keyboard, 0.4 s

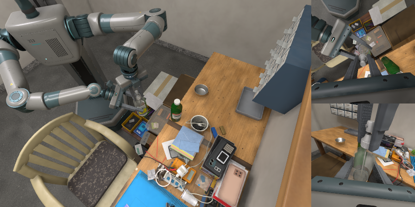R -128 740 438, 90 42 -14, -15 0 -99, 64. L -139 653 439, 0 100 0, 83 0 56, 31. Camera 884, -6 86 51, 100 7 0

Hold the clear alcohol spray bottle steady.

R> x10 L> f1 z15
